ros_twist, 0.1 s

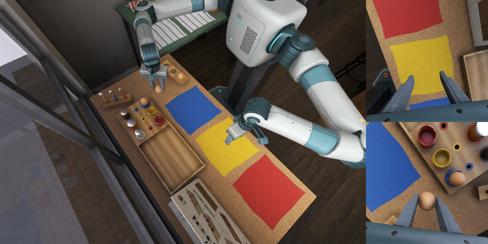R 591 -85 111, -1 -1 -100, 80 -61 0, 43. L 436 380 166, 0 -1 -100, 100 1 0, 66. Base. Camera 767 482 892, -22 -37 -91, -86 52 -1

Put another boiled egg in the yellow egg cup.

right_twist: {linear: {x: 0.140, y: 0.108, z: 0.009}, angular: {x: 0.03, y: -0.02, z: 0.01}}
right_gripper: {position: 0.040}
left_twist: {linear: {x: 0.000, y: 0.000, z: 0.000}, angular: {x: 0.00, y: 0.00, z: 0.00}}
left_gripper: {position: 0.066}
cmd_vel: {linear: {x: 0.000, y: 0.000}, angular: {z: 0.00}}
